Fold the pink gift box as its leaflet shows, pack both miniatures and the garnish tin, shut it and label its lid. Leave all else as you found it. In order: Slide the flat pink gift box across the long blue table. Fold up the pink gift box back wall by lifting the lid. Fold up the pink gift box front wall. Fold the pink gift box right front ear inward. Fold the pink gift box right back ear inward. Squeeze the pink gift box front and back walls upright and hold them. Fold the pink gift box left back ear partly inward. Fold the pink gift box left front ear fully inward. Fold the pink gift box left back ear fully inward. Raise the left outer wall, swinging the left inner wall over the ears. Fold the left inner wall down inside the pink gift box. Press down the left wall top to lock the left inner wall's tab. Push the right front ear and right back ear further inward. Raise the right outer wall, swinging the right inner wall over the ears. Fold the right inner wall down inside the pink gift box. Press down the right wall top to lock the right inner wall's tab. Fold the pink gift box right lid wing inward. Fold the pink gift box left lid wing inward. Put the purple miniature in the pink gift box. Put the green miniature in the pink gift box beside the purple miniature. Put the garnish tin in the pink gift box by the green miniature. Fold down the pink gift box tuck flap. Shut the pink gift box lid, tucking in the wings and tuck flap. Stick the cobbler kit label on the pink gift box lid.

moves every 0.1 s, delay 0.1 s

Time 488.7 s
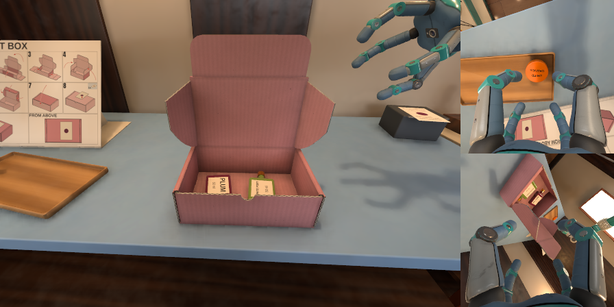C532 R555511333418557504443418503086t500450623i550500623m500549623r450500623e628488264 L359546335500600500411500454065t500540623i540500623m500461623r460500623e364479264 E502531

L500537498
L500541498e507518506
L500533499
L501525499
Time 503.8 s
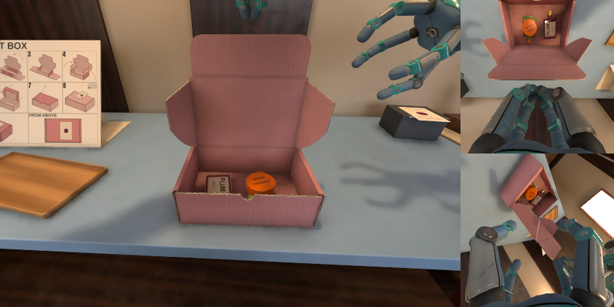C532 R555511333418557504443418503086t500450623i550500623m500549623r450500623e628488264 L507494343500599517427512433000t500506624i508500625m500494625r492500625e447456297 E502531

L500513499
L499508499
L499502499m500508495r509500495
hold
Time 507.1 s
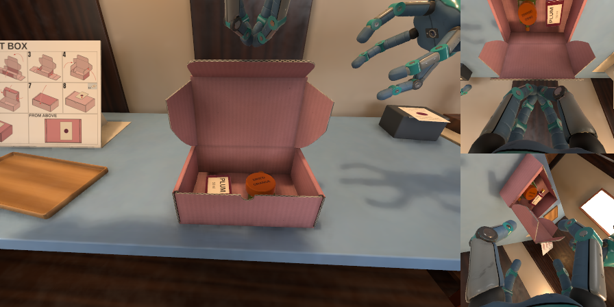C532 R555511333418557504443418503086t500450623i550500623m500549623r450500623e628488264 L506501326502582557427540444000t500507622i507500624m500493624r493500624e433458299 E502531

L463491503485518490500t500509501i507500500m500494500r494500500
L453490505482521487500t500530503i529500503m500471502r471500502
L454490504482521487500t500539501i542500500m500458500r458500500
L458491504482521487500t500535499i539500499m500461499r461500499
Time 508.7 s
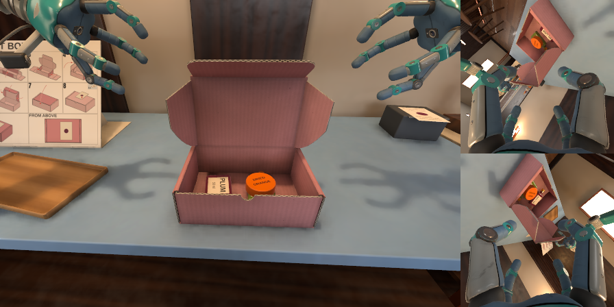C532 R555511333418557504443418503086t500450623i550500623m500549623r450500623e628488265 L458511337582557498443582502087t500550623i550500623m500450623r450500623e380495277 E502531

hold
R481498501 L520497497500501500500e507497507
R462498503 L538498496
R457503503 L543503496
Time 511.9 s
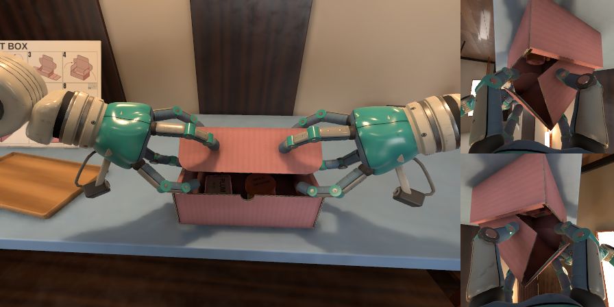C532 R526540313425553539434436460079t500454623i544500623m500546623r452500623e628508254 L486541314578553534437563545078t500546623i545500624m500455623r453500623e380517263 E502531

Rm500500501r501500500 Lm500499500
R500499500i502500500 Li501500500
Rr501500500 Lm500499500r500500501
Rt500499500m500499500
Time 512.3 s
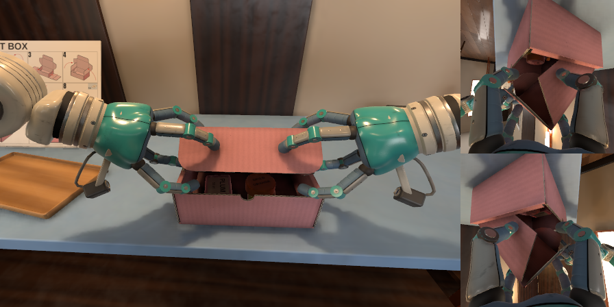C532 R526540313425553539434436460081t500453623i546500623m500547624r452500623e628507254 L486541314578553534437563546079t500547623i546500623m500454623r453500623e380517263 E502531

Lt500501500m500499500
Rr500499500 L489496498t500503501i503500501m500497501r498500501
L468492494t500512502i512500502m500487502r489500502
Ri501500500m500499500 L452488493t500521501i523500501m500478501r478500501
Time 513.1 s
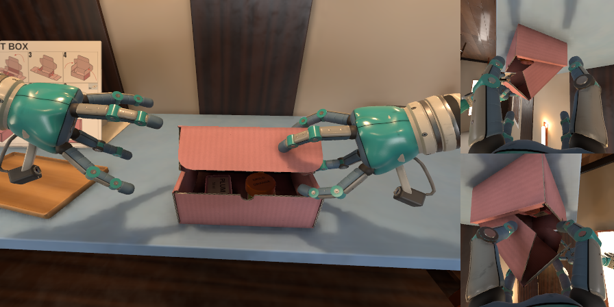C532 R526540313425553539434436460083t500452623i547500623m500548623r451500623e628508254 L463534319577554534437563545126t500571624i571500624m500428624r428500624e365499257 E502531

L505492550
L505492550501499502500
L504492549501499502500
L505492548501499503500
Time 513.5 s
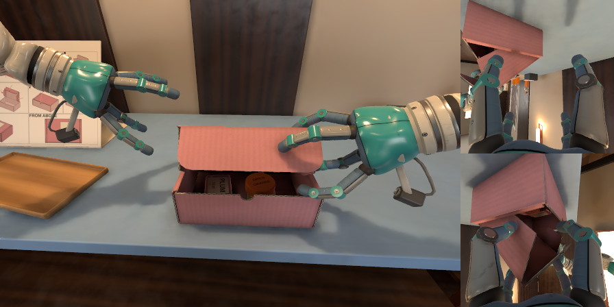C532 R526540313425553539434436460084t500452623i547500623m500548623r451500623e628508254 L465532338576555534435561546126t500573623i572500623m500428623r428500623e372500267 E502531

L506493549501499503500
L514498543
L527506533
L538510519
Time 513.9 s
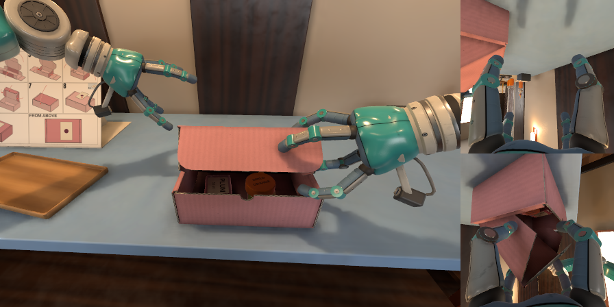C532 R526540313425553539434436460084t500452623i547500623m500548623r451500623e628508254 L472532359574557535433558546126t500573623i572500623m500428623r427500623e390501282 E502531

L545507507
L548504499
L549502495
L547504493
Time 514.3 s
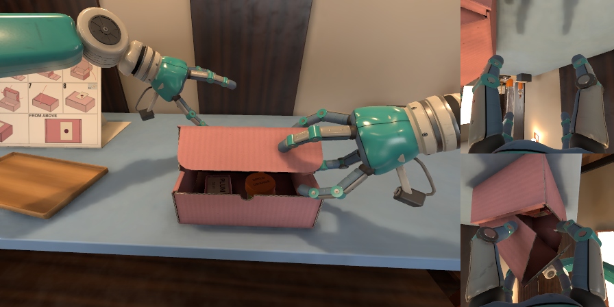C532 R526540313425553539434436460084t500452623i547500623m500549623r451500623e628508254 L493535360574557535433558546126t500573623i572500623m500428623r427500623e404502288 E502531

L543506491e526501508
L530507490e517501504
L513508490
L502506492
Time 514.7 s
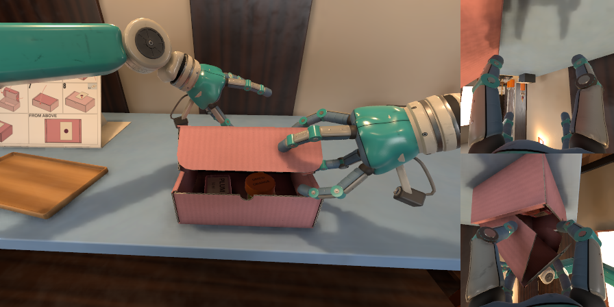C532 R526540313425553539434436460084t500452623i547500623m500549623r451500623e628508254 L506538356574557536433558546126t500573623i572500623m500428623r427500623e412503290 E502531

hold
hold
L500499499
hold
R499500498500502496500
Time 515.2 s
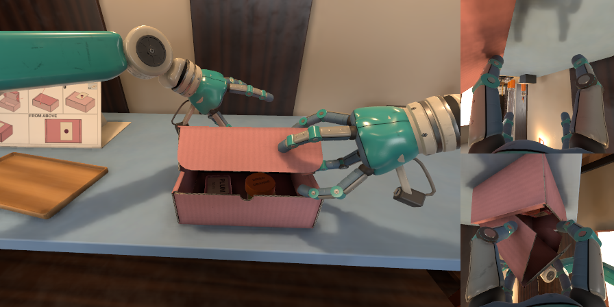C532 R526540313425553539434436460084t500452623i547500623m500549623r451500623e628508254 L506539355574557536433558546126t500573623i572500623m500428623r427500623e411504290 E502531

R499501497500507490500
R499501496499510486500
R499501496499511485500 L499499499
R499501497499512484500t500499500i502500500m500501500r499500500
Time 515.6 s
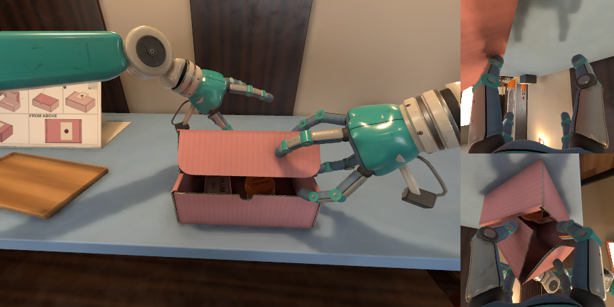C532 R526541312440565546420449469084t500452623i547500623m500549623r450500623e624512256 L506539355574557536433558546126t500573623i572500623m500428623r427500623e411504290 E502531

R499502498499512484500m500502500
R500501498499511484500i502500500r501500500 L500500500
R500501498499511483500t500499500
R499504498500511484500m500498501 L500500499i501500500
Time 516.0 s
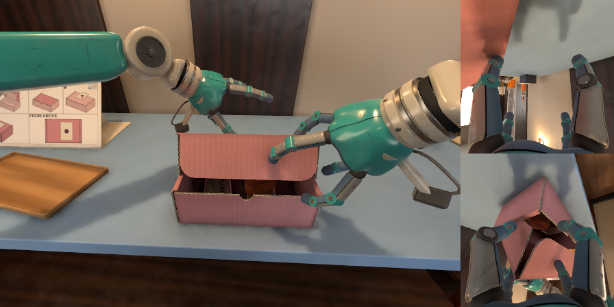C532 R527542311461576552408466481088t500451623i549500623m500553623r449500623e617514261 L506539355574557536433558546126t500573623i572500623m500428623r427500623e411504290 E502531

R499508498502511485500m500497501
R500508498503509488500m500496501 Li502500499
R500504499m500495501r503500500
Rm500494501 Li503500498
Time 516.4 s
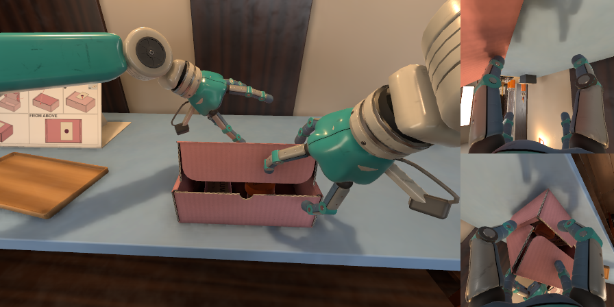C532 R527544310482579558402484493089t500450623i549500623m500553623r449500623e607516269 L506540355574557536433558546126t500573623i571500624m500428623r427500623e411504289 E502531

hold
Rm500493500r504500500 Li504500499
R500507499503501499500 L500500500i504500499
R500517494509501499500m500492500 L499501501
R500518490505501500500r504500500 Li504500498
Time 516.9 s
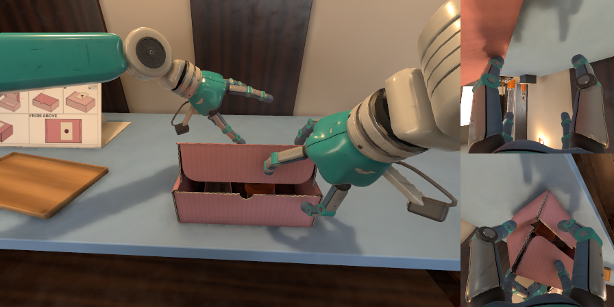C532 R527545310483578560402484492088t500450623i549500623m500552623r449500623e606517268 L506540355574557536433558546126t500573623i572500624m500428623r427500623e411504289 E502531

R499510489493501500500m500493500r505500500
R499503491484501500500r508500500
R500500493480500501500r510500500
R500499493480500501500m500501500r510500500
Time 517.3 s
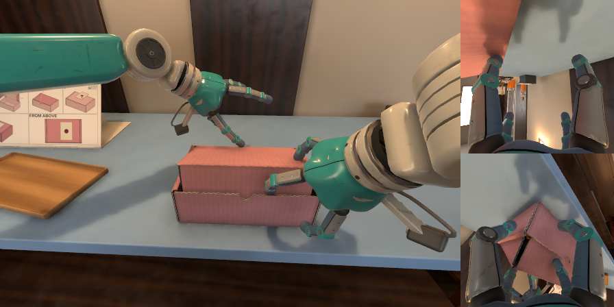C532 R526550305483584552401484495082t500450623i549500623m500545623r446500623e606518267 L505540356574557536433558546126t500573623i573500623m500428623r427500623e411504289 E502531

R500499493480500501500m500504500r510500500
R499499495480500501500m500505500r510500501
R500499497480500501500 L500498499i499500501
R500500497480500501500r508500501 Li498500501
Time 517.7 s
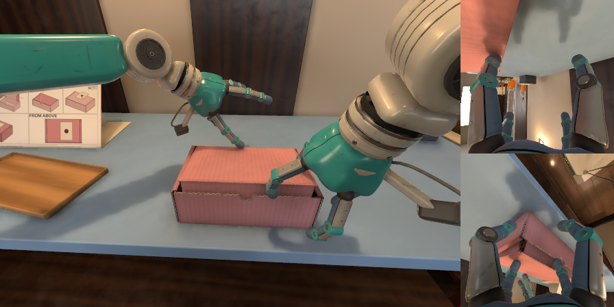C532 R526551303482594529402481499084t500450623i549500623m500548623r450500623e604517270 L505540356574557536433558546126t500573623i575500622m500428623r427500623e411505289 E502531

R500502498480500501500
R500503498485500500500
R500501499492500500500r503500500
R500502498497500500500
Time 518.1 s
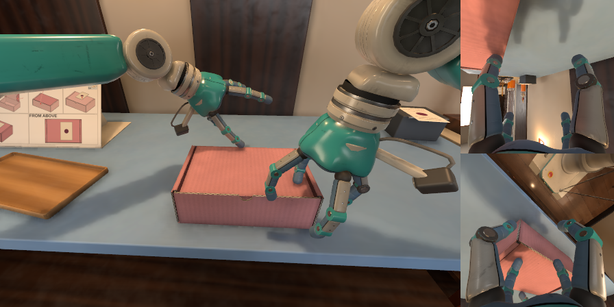C532 R526551302481598503402481504086t500450623i549500623m500549623r454500623e601515273 L505540355574557536433558546126t500573623i573500623m500428623r427500623e411504289 E502531

Rr502500500
hold
R500491498r501500501 L500489499
R500470498r501500501e500484511 L500473499
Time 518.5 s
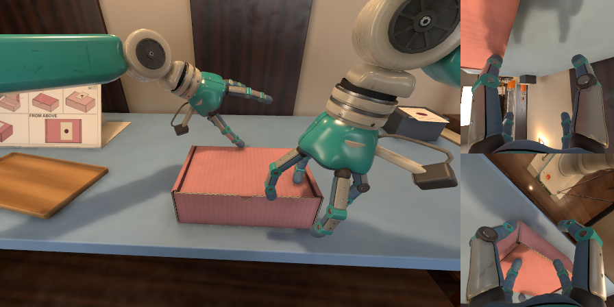C532 R526550302481598501402481505086t500450623i549500623m500549623r454500623e601515273 L505539355574557536433558546126t500573623i573500623m500428623r427500623e411504289 E502531

R500464499r498500500e502477514 L500470499
R500479499r497500500 L500483498
R500494499r497500500
hold
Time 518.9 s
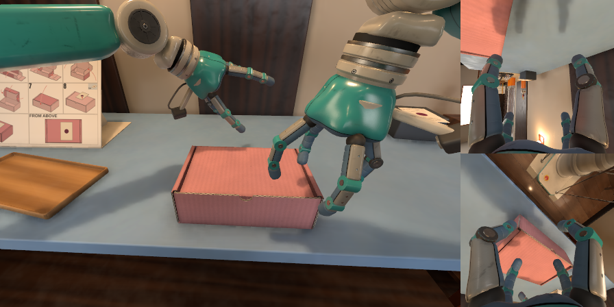C532 R526540302481598501402481505086t500450623i549500623m500550623r452500623e602509277 L505531355574557536433558546126t500573623i573500623m500428623r427500623e410500291 E502531

hold
Rr499500500
hold
R500498498
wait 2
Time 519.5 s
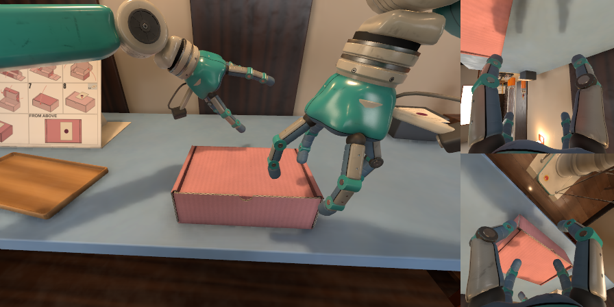C532 R526540301481598501402481505086t500450623i549500623m500550623r451500623e602509277 L505531355574557536433558546126t500573623i573500623m500428623r427500623e410500291 E502531

hold
Rt500499500i503500500m500501500r497500500
Rt500493501i511500500m500507501r485500500
Rt500485502i531500495m500515502r472500496
Rt500482500i536500491m500520500r467500493
Rt500484499i532500488m500517499r472500490
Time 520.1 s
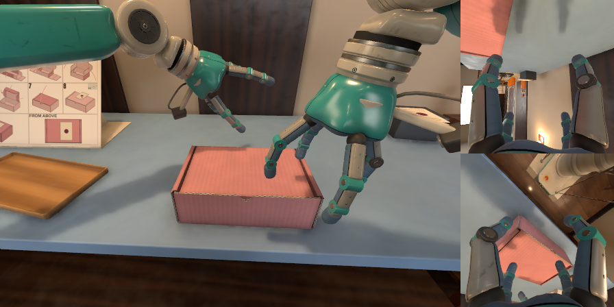C532 R526540301481598501402481505113t500437625i574500621m500563625r427500622e602509277 L505531355574557536433558546126t500573623i573500623m500428623r427500623e410500291 E502531

Ri521500488r482500491
Rr489500492
Ri507500495r491500493
Ri503500498
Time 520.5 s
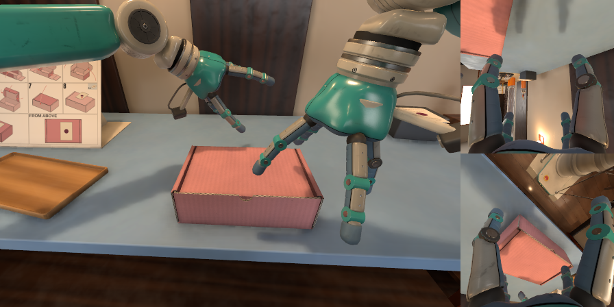C532 R526540301481598501402481505126t500427623i595500609m500573623r407500612e602509277 L505531355574557536433558546126t500573623i573500623m500428623r427500623e410500291 E502531

R510498505503497497500t500509500m500491500 L497499497500502501500t500491500i491500500m500508500r508500500
R528497517507491491500t500512500m500488500 L491501494500506502500t500487500i487500500m500512500r512500500
R540496526510486486500t500511500m500489500 L487502492500508502500t500488500i488500500m500511500r511500500
R544497529511484485500t500509499m500490499 L486502491500508503500t500491500i489500500m500510500r510500500
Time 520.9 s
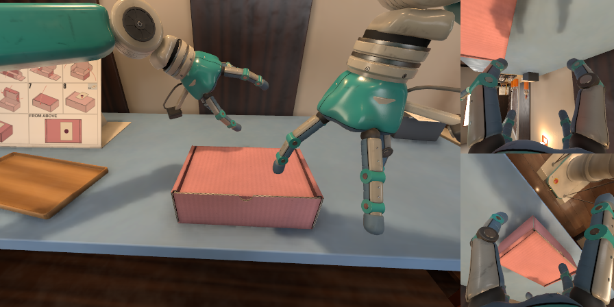C532 R537540308492599508401492492111t500438624i596500609m500562624r404500608e606503277 L502532353575559530435557551110t500561623i562500623m500438624r438500624e407500290 E502531

R545497529512484485500t500506500m500489500 L486502491500508503500t500494500i489500500m500510500r511500500
R545497529512485485500t500505500m500489500 L487502491499508503500t500495500i488500500m500511500r511500500
R545496528511485485500t500505500m500488500 L486503491499508503500t500495500i489500500m500510500r510500500
R544497528511485485500t500506500m500489500 L486503491500508503500t500494500i489500500m500510500r511500500
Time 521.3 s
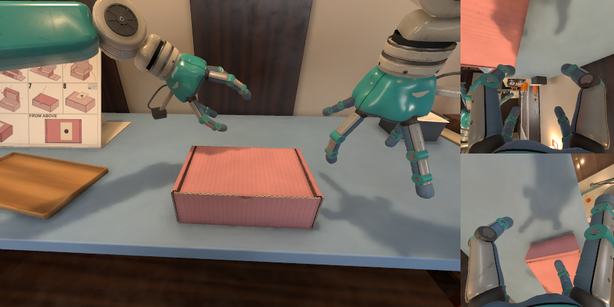C532 R557539321510596525406518470091t500445624i596500609m500550623r404500608e615494275 L496534350575562521439554558091t500554623i549500623m500450624r450500624e403500289 E502531

R544497528512484486500t500507500m500488500 L486503490500508503500t500493500i488500500m500511500r511500500
R545497528512484486500t500508500m500488500 L486502491499509503500t500492500i488500500m500511500r511500500
R545499528511485486500t500508500m500488500 L486502491499509503500t500491500i488500500m500512500r512500500
R545500528510486486500t500508500m500488500 L487502491500508503500t500492500i488500500m500512500r513500500
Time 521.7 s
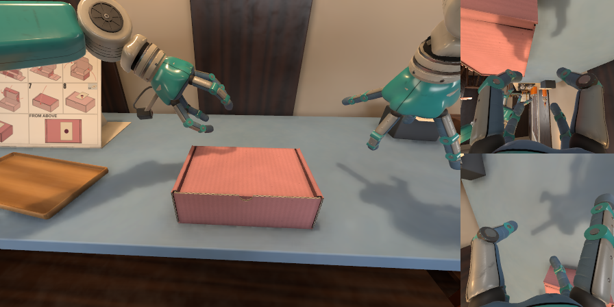C532 R576539335521587544422542455069t500454624i596500609m500537623r404500608e624488269 L490536346575566510445552565070t500545623i536500623m500462624r462500624e400500288 E502531

R545501528510487487500t500508500m500487500 L486502491500508503500t500489500i487500500m500513500r513500500
R545502528510487487500t500512500m500494500 L486502491499508503500t500488500i487500500m500513500r513500500
R545503528510486487500t500513500m500494500 L487503491499508503500t500488500i487500500m500514500r514500500
R545503528510486488500t500513500 L487503491500508503500t500488499i494500499m500507499r507500499
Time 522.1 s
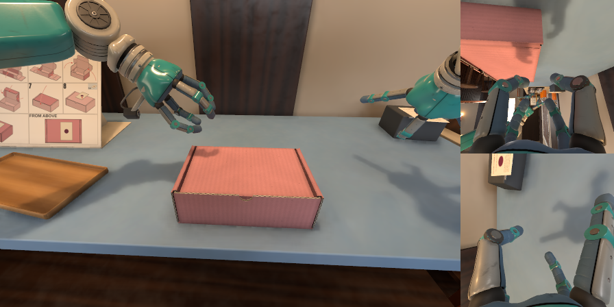C532 R594540346527576559439561449049t500464624i596500609m500527624r404500608e629486264 L485537342573569502450551570046t500534623i524500624m500474624r475500624e398500287 E502531

R545503528510487488500t500504499m500492498 L489501493500506502500t500488500i494500499m500507499r507500499
R545503528511487487500t500513494i497500502m500478490r502500502 L494500496500503501500t500488500m500505499
R545503528511487487500t500504498i500500499m500495498r501500500 L499499498t500497499i492500497m500508497r508500497
R546503527510487488500t500512496i497500502m500488494r502500502 Lt500488493i478500488m500523488r523500488
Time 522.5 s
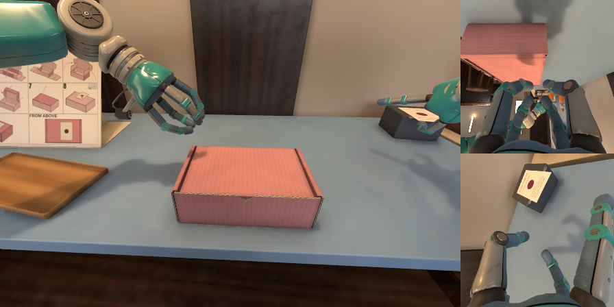C532 R614541359526561575463578450023t500477621i594500610m500514619r404500609e633486259 L481538340571570497454550574024t500520623i517500623m500482623r483500623e397500286 E502531

R543505523509488489500t500497503i502500498m500512505r499500499 Lt500496498i496500498m500504498r504500498
R539509517508490491500t500497503r497500497 Lt500487495i487500493m500513493r513500493
R536513511506492493500r497500497 Lt500483491i481500486m500521485r520500485
R534515506505493494500i501500500 Lt500505503i509500504m500492504r491500504
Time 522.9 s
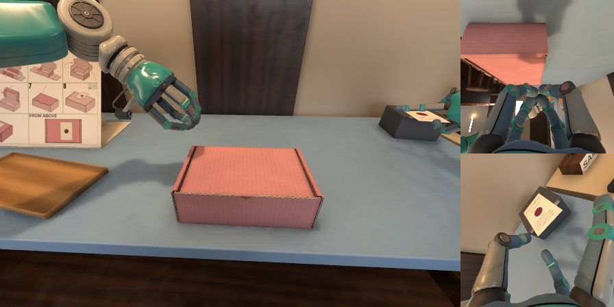C532 R632545369521547586484588455029t500478623i595500609m500520622r406500610e633489258 L481538340571570497454550573004t500510619i506500618m500492619r494500618e397500286 E502531

R525512502504495495500r497500497 Lt500508505i511500506
R512506500
Lm500495502r494500503
hold
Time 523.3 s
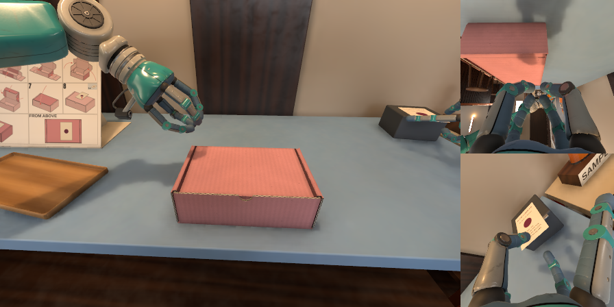C532 R641549370519543589491590458034t500476623i596500609m500524623r406500610e631496257 L481538340571570497454550573018t500516623i515500623m500484623r485500622e397500286 E502531

hold
hold
R498503511t500505500i500500499m500495500r498500498
R498507522500499500500t500506500
R499506522m500494500
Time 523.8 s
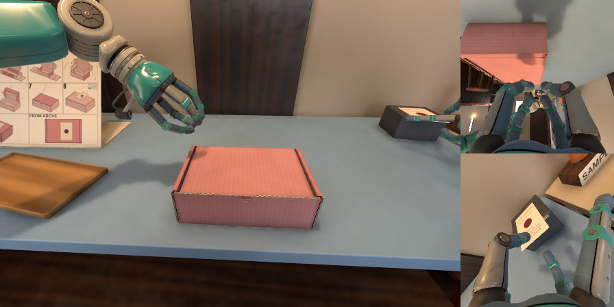C532 R640551374518542589491591458030t500479623i595500610m500522623r406500610e627498262 L481538340571570497454550574019t500517623i516500623m500484623r484500623e397500286 E502531

R502502516t500504498m500494497
R501499507t500512494i501500499m500482491r500500499
Rt500505498i503500497m500494497r498500498
Rt500508497i501500499m500488495r500500499
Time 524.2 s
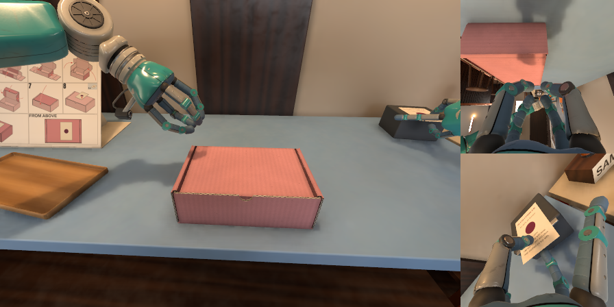C532 R640552379518543589492590458009t500488620i592500612m500510619r407500612e622498267 L481538340571570497454550573019t500517623i516500623m500484623r484500623e397500286 E502531

Rt500510495i499500501m500486492r501500501
Rt500498503i504500496m500505505r496500496
Rt500493504m500510506
Rt500498502i504500496m500504503r496500496
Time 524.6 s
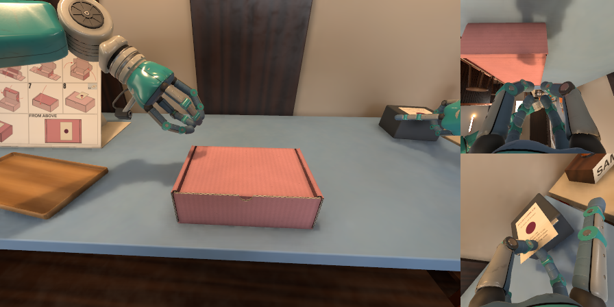C532 R640552379518543589492590458002t500491620i592500613m500506618r409500613e622498266 L481538340571570497454550573019t500517623i516500623m500484623r484500623e397500286 E502531

Rt500505497i501500499m500493496r499500499
Rt500510494i498500502m500487492r502500502
Ri496500503r504500503
Rt500507496i496500503m500491495r504500503
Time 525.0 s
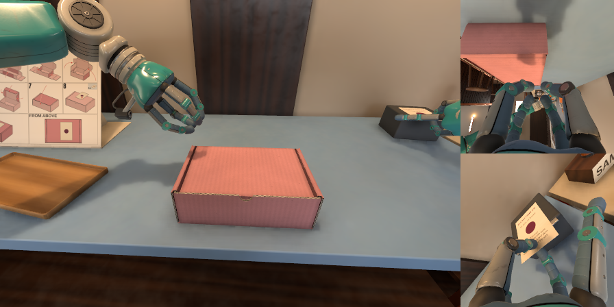C532 R640552379518543589492590458000t500492619i590500614m500504618r410500614e622498267 L481538340571570497454550573019t500517623i516500623m500484623r484500623e397500286 E502531

Ri496500503r504500503
Rt500506497i496500503r504500502
Ri497500502r502500502
Rt500507496r502500501
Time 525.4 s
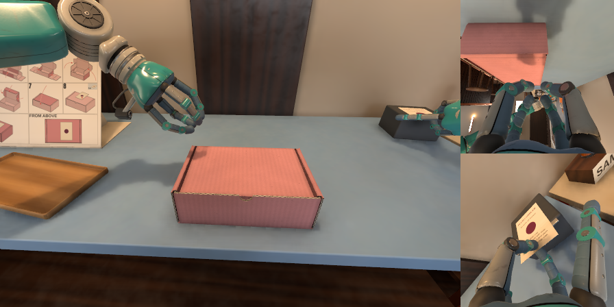C532 R640552379518543589492590458000t500493619i586500617m500504618r414500617e622498267 L481538340571570497454550573019t500517623i516500623m500484623r484500623e397500286 E502531

Rr504500502
Rm500491495r504500502
R500497499r504500502
R501488500r504500502
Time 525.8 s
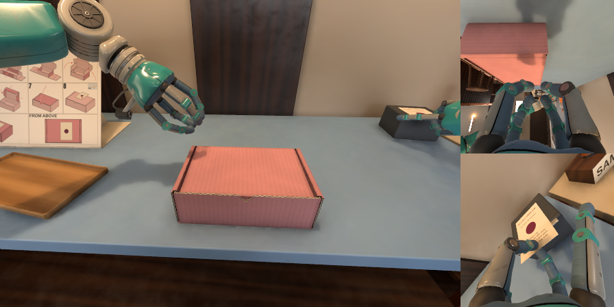C532 R640552379518543589492590458000t500493620i583500619m500504618r418500619e622498267 L481538340571570497454550573019t500517623i516500623m500484623r484500623e397500286 E502531

R500477500t500508496r504500502
R496464498
R489456497r503500501
R475458500498500501500m500491495
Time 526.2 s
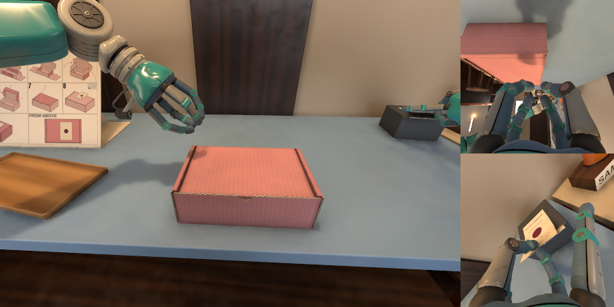C532 R639541379518542589492591458000t500494620i582500619m500503618r423500621e628487265 L481538340571570497454550573019t500517623i516500623m500484623r484500623e397500286 E502531

R461468502496500501500
R453480494t500508496
R451491482498499500500t500509495
R452496474499498500500
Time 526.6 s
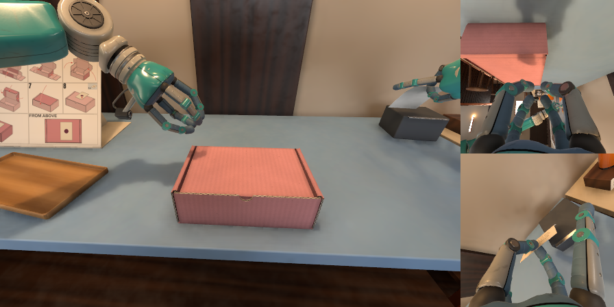C532 R622530378518546587491589455000t500494621i582500619m500503619r424500622e630477265 L481538340571570497454550573019t500517623i516500623m500484623r484500623e397500286 E502531

R451497473499498501500m500490494
R450498474499498501500
R450498474499498500500
R451498473499498500500
